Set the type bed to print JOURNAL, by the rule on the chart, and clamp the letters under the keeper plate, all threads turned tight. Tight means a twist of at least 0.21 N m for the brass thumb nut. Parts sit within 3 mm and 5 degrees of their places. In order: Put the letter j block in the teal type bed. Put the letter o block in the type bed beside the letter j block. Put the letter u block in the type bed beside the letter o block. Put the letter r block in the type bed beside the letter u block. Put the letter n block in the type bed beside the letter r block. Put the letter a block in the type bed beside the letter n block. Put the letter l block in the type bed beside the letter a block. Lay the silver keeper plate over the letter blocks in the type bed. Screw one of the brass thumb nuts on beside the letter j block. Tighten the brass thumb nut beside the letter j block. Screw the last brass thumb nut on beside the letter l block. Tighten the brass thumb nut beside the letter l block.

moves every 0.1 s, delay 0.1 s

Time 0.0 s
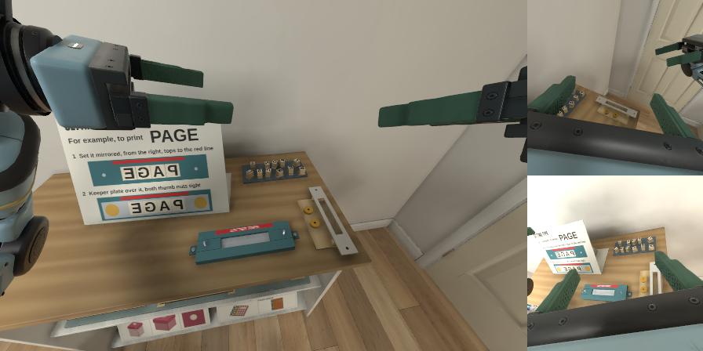C541 R547523306453544577588519543110e629550266 L485517310585525547547506412110e394567285

hold
B501499504
B502496515
B504493530
B507489544
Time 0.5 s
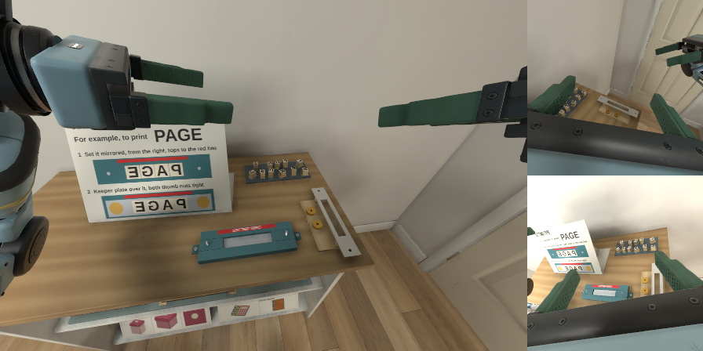C541 R547523306453544577588519543110e630550265 L485517310585525547547506412110e395567286

B509487555
B510485564
B511483570
B511482573
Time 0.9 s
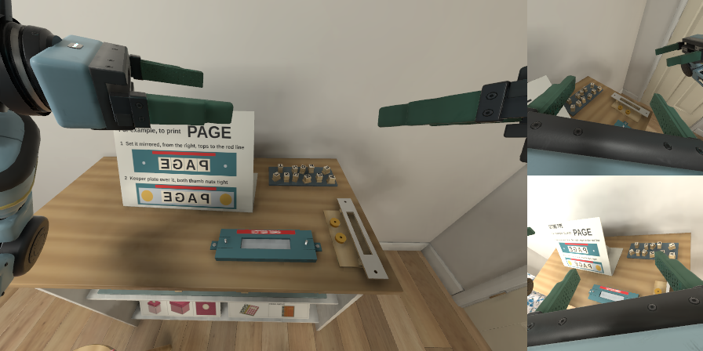C541 R547523306453544577588519543110e630550262 L485517310585525547547506412110e395567287

B511483573
B511484569
B510485562
B508487552
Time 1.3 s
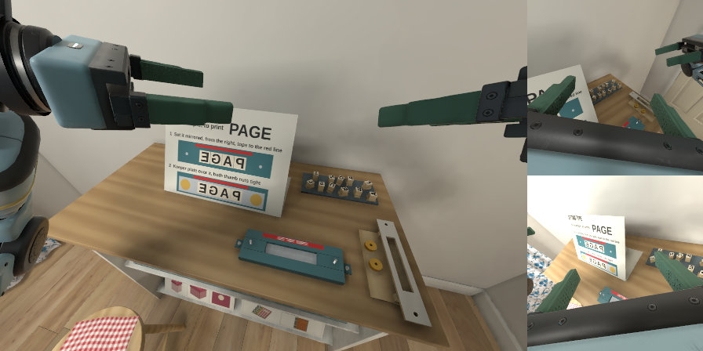C541 R547523306453544577588519543110e630550263 L485517310585525547547506412110e395567287

B506490540
B504494526
B502498511
hold
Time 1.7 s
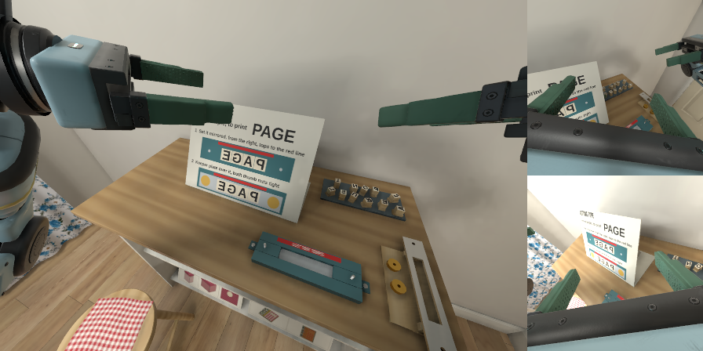C541 R547523306453544577588519543110e629550266 L485517310585525547547506412110e394567285

hold
hold
hold
hold
hold
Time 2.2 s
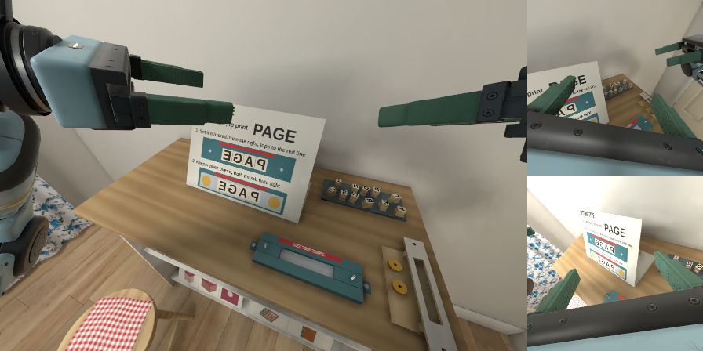C541 R547523306453544577588519543110e629550266 L485517310585525547547506412110e394567285

R501502501500499498494
R504504503501498495488 L499500500
R507508505501495491500
R509511507501493486494 L499501501
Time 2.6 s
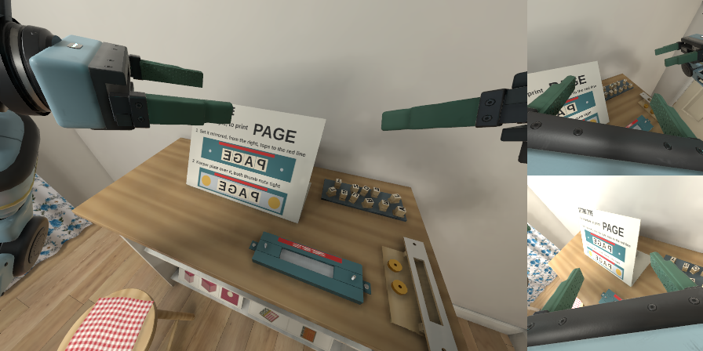C541 R548524307454545576588514545098e630550266 L485517310585525547547506412110e394567285

R513515510502490482500 L499501501500499500500
R515518512502488479494 L498500502
R517519512502487477500 L497500502500499501500
R517519512502486477494 L496501502500499501500
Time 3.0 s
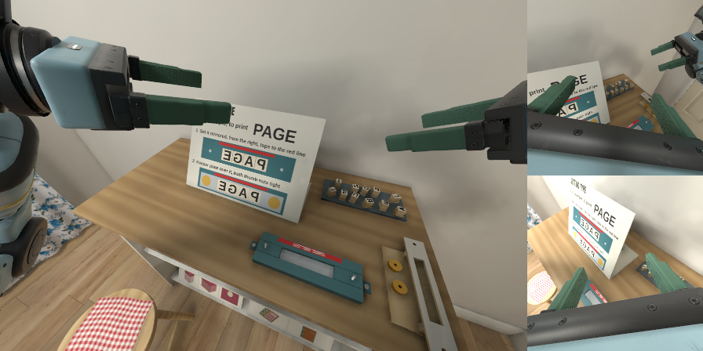C541 R554532312457557570578485560086e633552261 L484517311584526548548507412110e393567284

R517519512502484478500 L496501502500498501500
R517519512502484478493 L496501502
R517519512501483478500 L496501502500499501500
R517519513501482478494 L495501503500498501500
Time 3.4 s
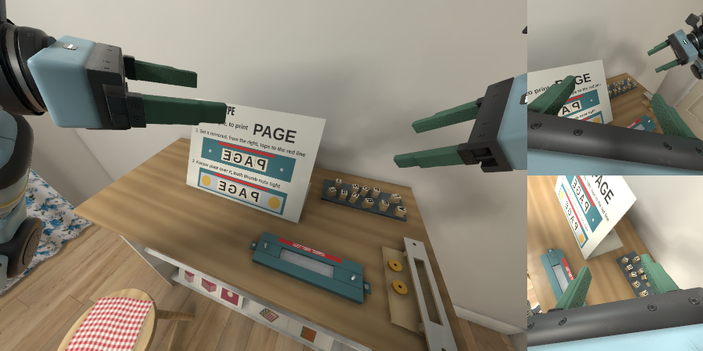C541 R562540317462569562553461576073e634553259 L482518311583527550550507413110e392567284

R518519513501481479500 L494501503
R518520512500481480494 L494502503500498501500
R518519512499480481500 L493502504500497501500
R517519512499479481494 L493502504500497501500
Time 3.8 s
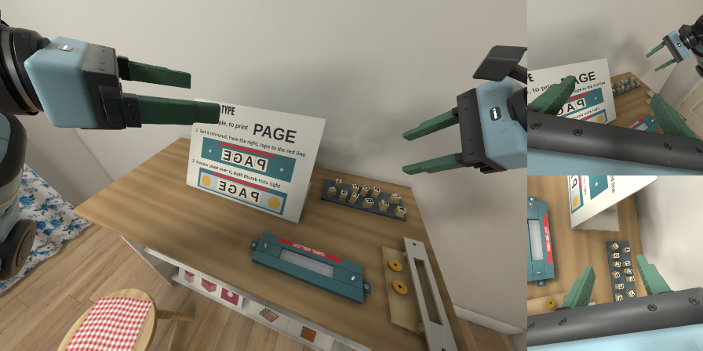C541 R568547322467578553520451584061e634554259 L480518313581528552552508415110e390567283

R517519513499479481500 L492502504500498501500
R518519513499478482494 L492501504500498501500
R518519512498477483500 L492501504500497501500
R518519512498476483494 L492501503500497501500
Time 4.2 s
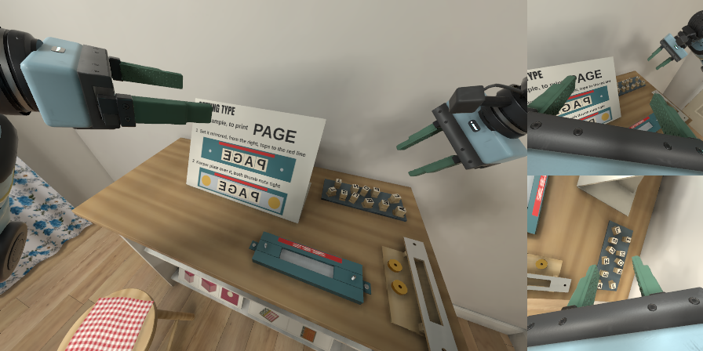C541 R576556327473586543479452585049e633555260 L476519314578529555555509417110e388566281

R519519513497476484500 L493502503500497501500
R519519513496476485494 L493502503500498501500
R518519513496475486500e496495507 L494501503500498501500
R519520513496474486494e497492506 L494500502500498501500
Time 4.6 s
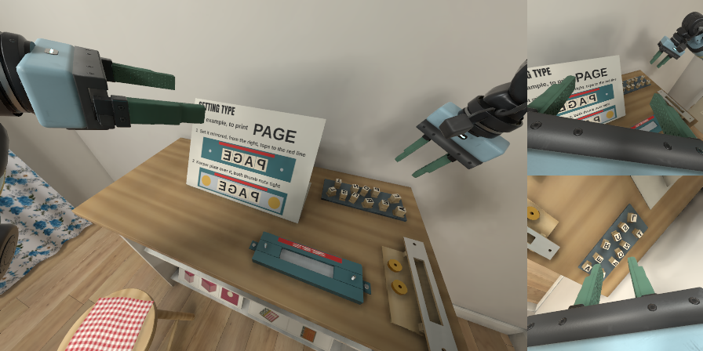C541 R584564333481593530440465572037e631555263 L473520316576530558558509419110e386566280

R520520513495473487500e495493508 L495500502500498501500
R519521513494473488496 L495501502
R519522513494473489500e493494510 L496501502500499501500
R519524513493472490500e493494509 L496501502
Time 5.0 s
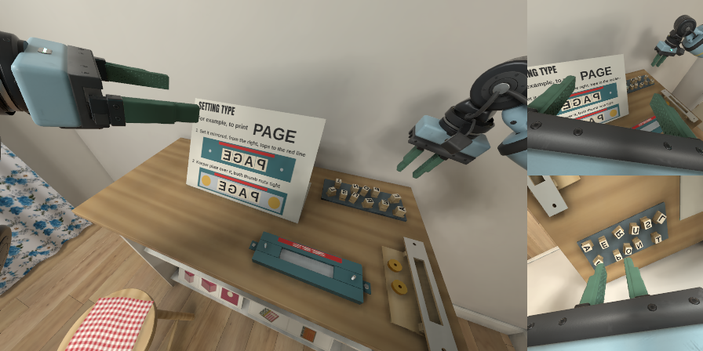C541 R593575339490598515409485539027e628552268 L471520317574531560560510421110e385566278

R520526513493472491500 L497500501500499500500
R518530512492473492500e490501511 L497501501500499500500
R515532510493477494500e492500509 L498501501500499500500
R512531508495483496500e494503506
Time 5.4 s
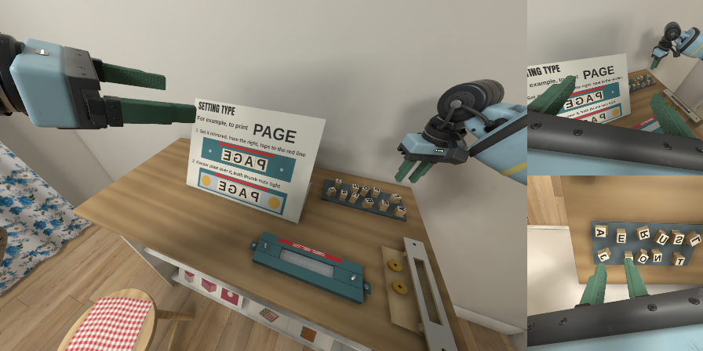C541 R600586344497600503400497505027e625551271 L470520317573531561561510421110e384566278

R507525504497491498500e497505502 L499500500
R502517501499497499500 L499500500500499501500
R500508500
L500500500500500500500
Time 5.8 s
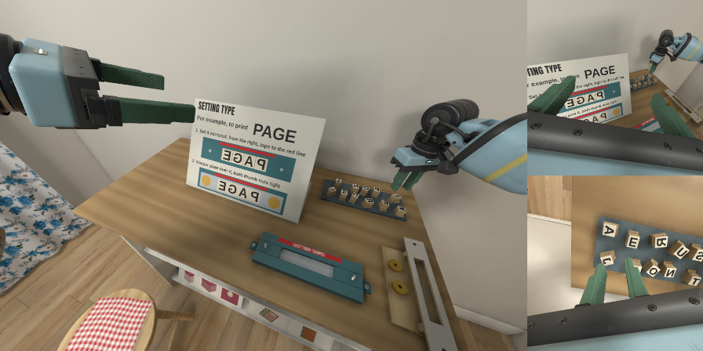C541 R603596345500600500400500494027e623553273 L469520317572532562562511422110e384565278

L500500500
hold
R500500500
R501502501
R502504501
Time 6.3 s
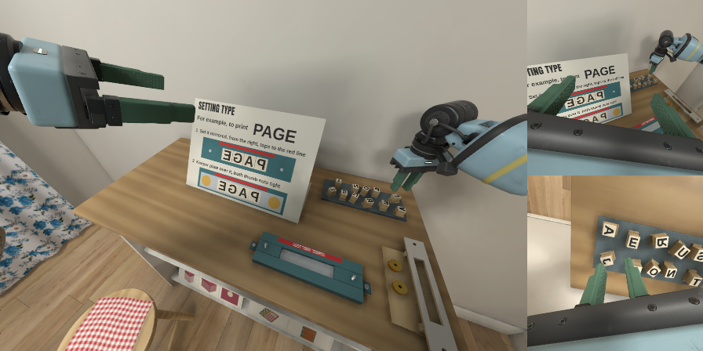C541 R603596345500600500400500494027e623553273 L469520317572531561562511422110e384565278

R504509502500499500500
R506513504
R508517505500499500500
R508519505
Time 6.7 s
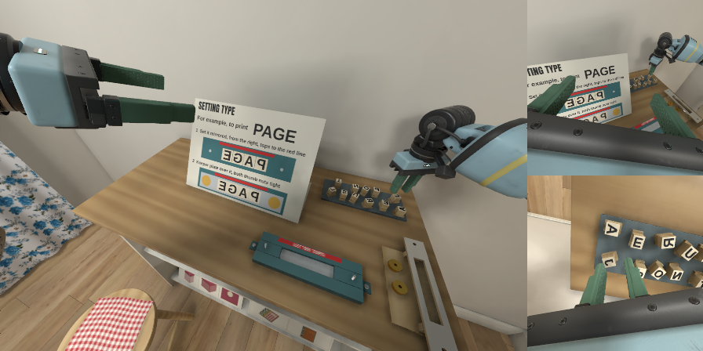C541 R604599346500600500400500493027e623554273 L469520317572531561562511422110e384565278

R506519503
R502517501
R500512500
R499507500
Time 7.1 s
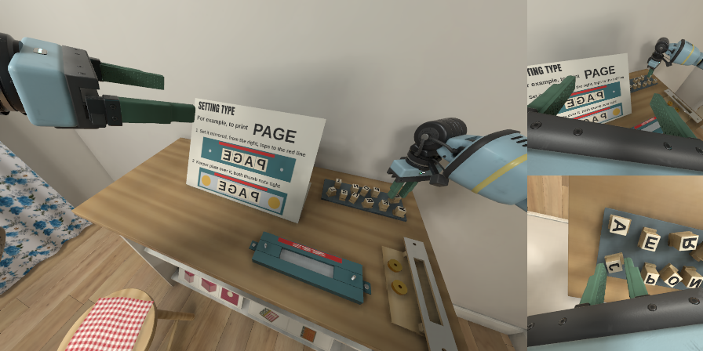C541 R607607348500600500400500492027e622557273 L469520317572532561562511422110e384565278

R500503500
R500501500
hold
R500500500500499500489
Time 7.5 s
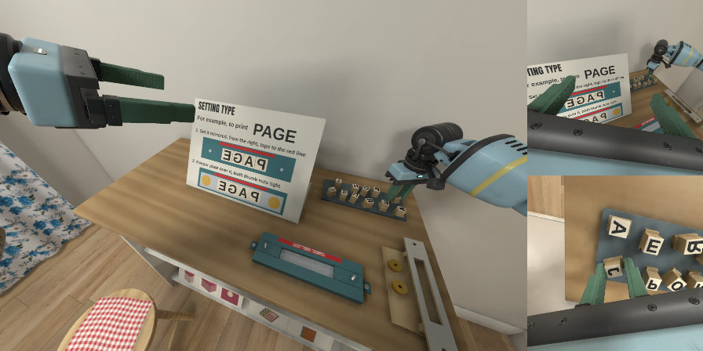C541 R607609348500600500400500492027e622558273 L469520317572531561562511422110e384565278

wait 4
R500500500500500500496
hold
hold
R500494500
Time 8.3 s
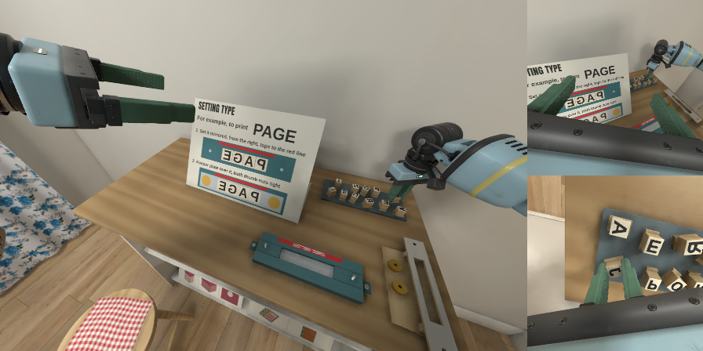C541 R607609348500600500400500492019e622558273 L469520317572531561562511422110e384565278

R499486500500501500500
R497474498500503500500
R493467493500507500500
R480470483501518500500
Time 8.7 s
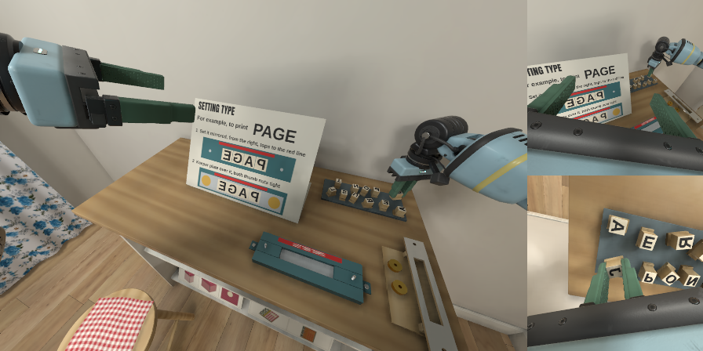C541 R606601347500600500400500495019e623554273 L469520317572531561562511422110e384565278

R466480472501529500500
R459490467500534500500
R458497466500536500500
R457501466500537501500
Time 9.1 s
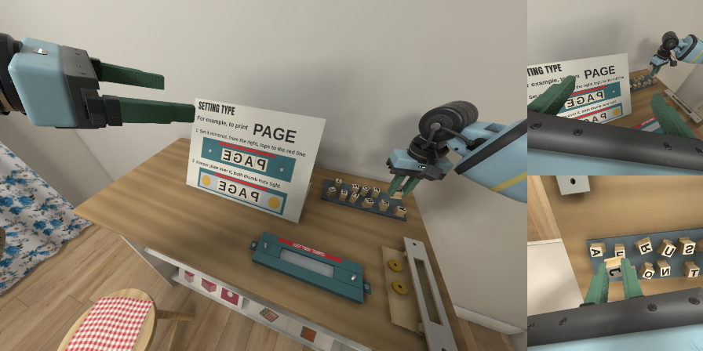C541 R594594337500600501405500530019e626554270 L469520317572531561562511422110e384565278

R456501465501537501500
R456501465501537501500
R456501465500537501500e495503505
R457501466500536501500
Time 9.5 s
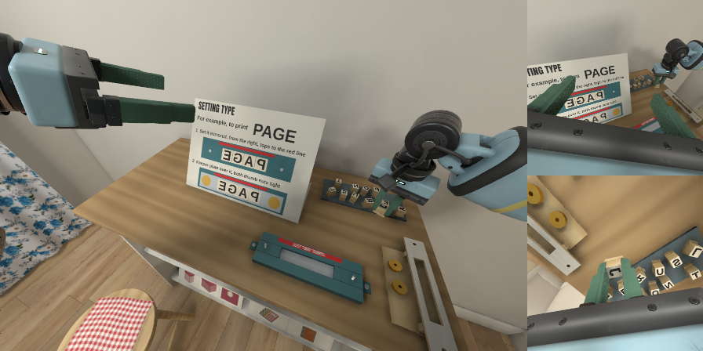C541 R575593323501600501434499575019e626557269 L469520317572531561562511422110e384565278

R457501467501536501500
R457501466500536501500e488499514
R458501467500536501500e487488516
R460502468501535501500e485485517
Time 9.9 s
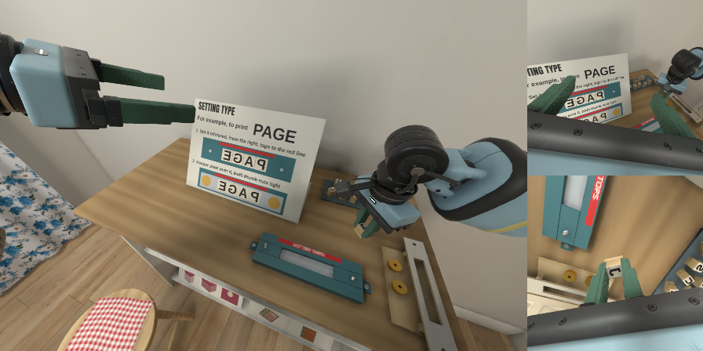C541 R554594306500600500489500599019e620556275 L469520317572532561562511422110e384565278

R464505471501531501500
R470509475500526501500
R481511484500518501500
R490511493500509500500
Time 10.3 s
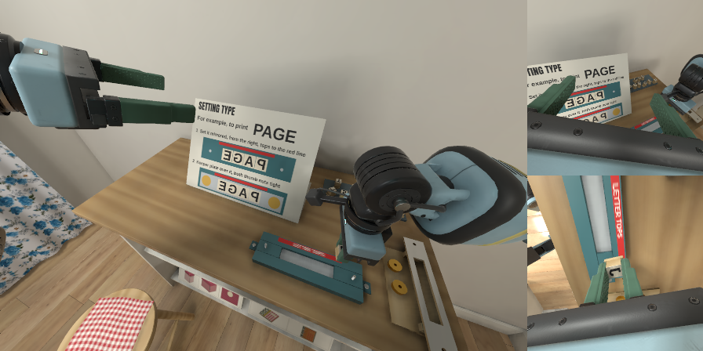C541 R540596294500600500531500595019e613556281 L469520317572532561562511422110e384565278

R496507498
hold
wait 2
R500501500
R500502499
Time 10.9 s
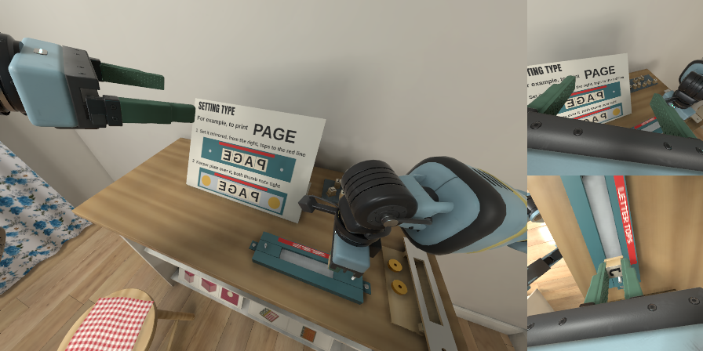C541 R538599293500600500535500594019e612557282 L469520317572531561562511422110e384566278

R499505499500500501500
R498508499
R499510500
R499511500
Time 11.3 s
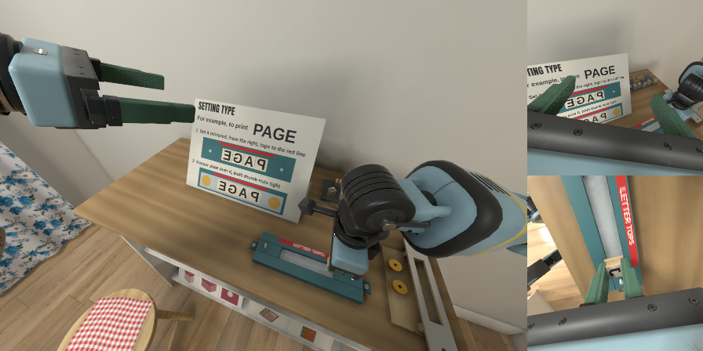C541 R538601293499600500536500593019e613559281 L469520317572531561562511422110e384566278

R500511500
R500509500
R500507500
R500506500
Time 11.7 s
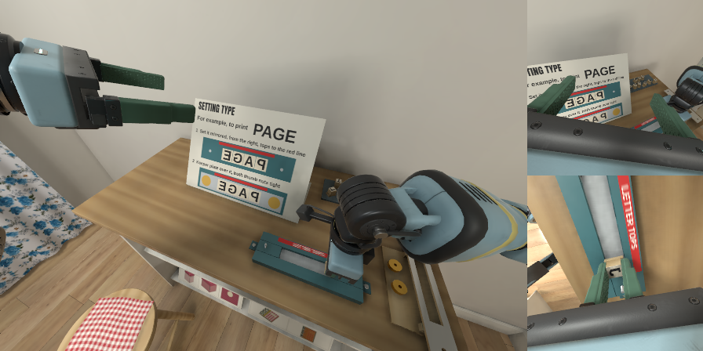C541 R538605293500600500535500594019e613561281 L469520317572532561562511422110e384565278

R501505500
hold
R501501499
hold
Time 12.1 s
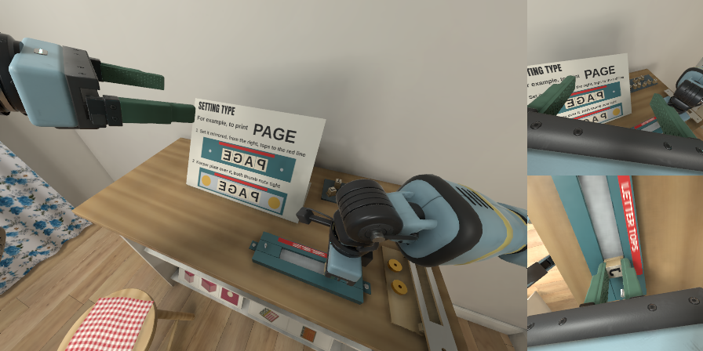C541 R538607293499600500536500593019e613562280 L469520317572531561562511422110e384565278

hold
hold
R500500500500500500510
R500500500500500500508
hold
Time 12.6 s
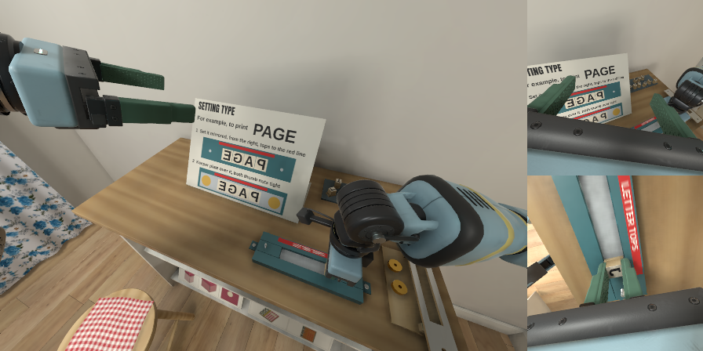C541 R538607293500600500536500593020e613562280 L469520317572531561562511422110e384565278

hold
hold
hold
R500494500
R501487501
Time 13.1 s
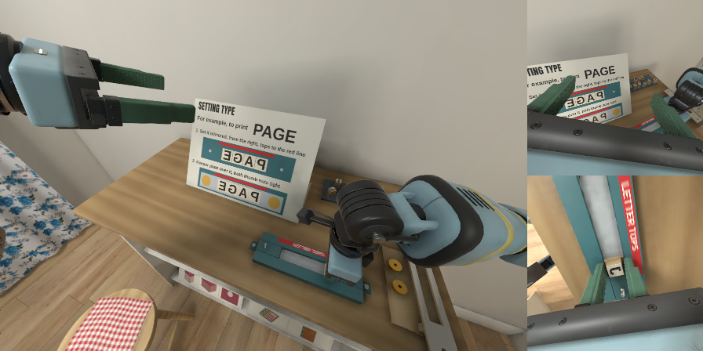C541 R538607293500600500536500593027e613562280 L469520317572532561562511422110e384566278

R504477506500501500500
R510471514500503500500
R521477529499506500500e512482494
R531487542499508500500
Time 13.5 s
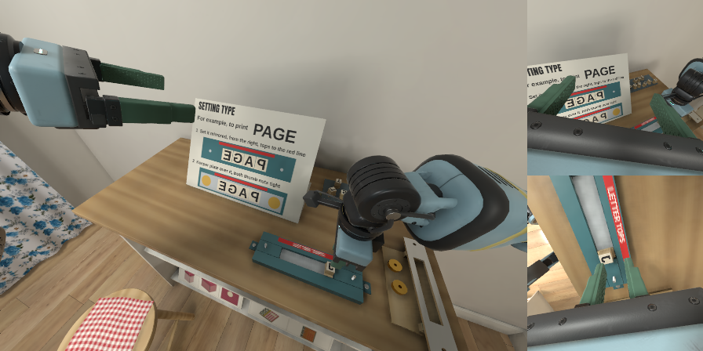C541 R541597297499600501538500592027e614558280 L469520317572531561562511422110e384566278

R537495549500509500500
R538498551500510499500
R538500552500510499500
R537500552501510500500
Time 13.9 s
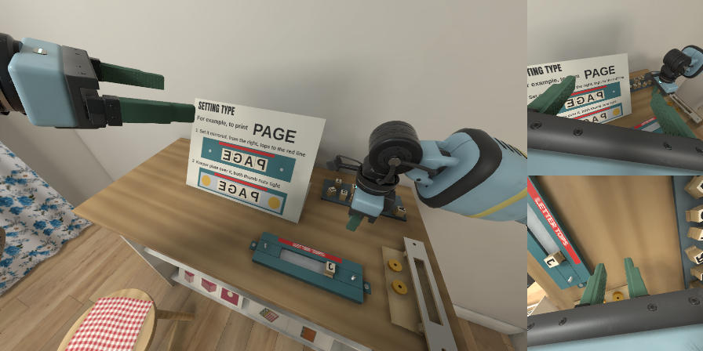C541 R559595321500600499553501585027e619554277 L469520317572531561562511422110e384565278

R537500552501510500500
R538500552501510499500
R538500552501510499500
R536502550501509499500
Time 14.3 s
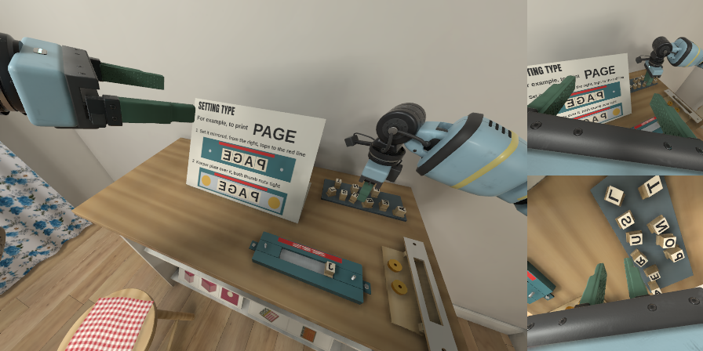C541 R576595343499600500565501576027e616552280 L469520317572532561562511422110e384565278

R530508542500508499500
R522515531501506499500
R512517517501503499500
R504515506
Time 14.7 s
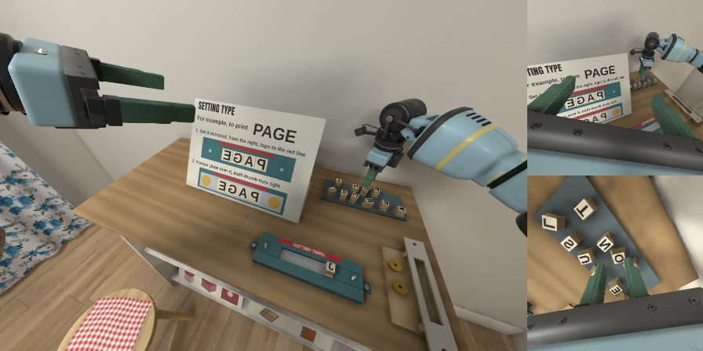C541 R586599356499600499571501570027e610552284 L469520317572532561562511422110e384565278

R499508502
hold
hold
hold
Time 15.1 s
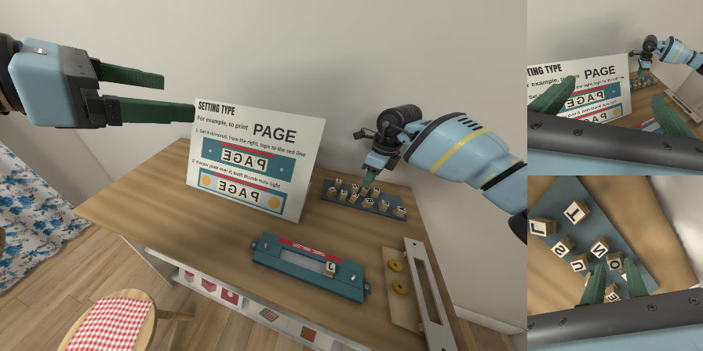C541 R586602357500600500571500570027e609553285 L469520317572531561562511422110e384565278

R500503499
R500505499
R500508499
R500510498
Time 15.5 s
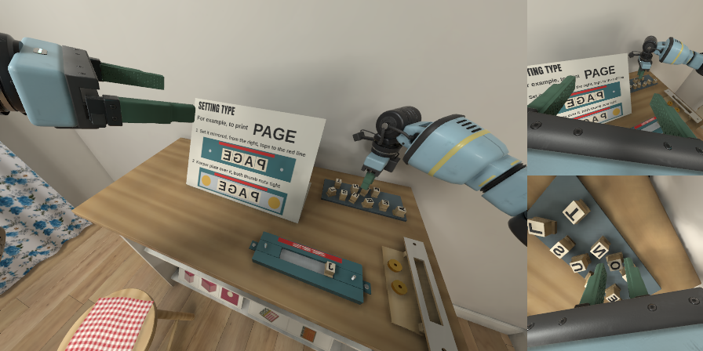C541 R586604357500600500571500570027e609554284 L469520317572531561562511422110e384565278

R500512499500499500500
R500512500
R500509500
R500505500
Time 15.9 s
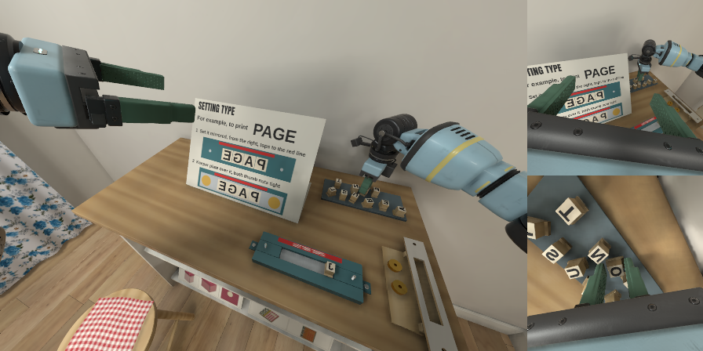C541 R586609356500600500571500571027e609556284 L469520317572532561562511422110e384565278

R500502500
hold
R500500500500500500488
hold
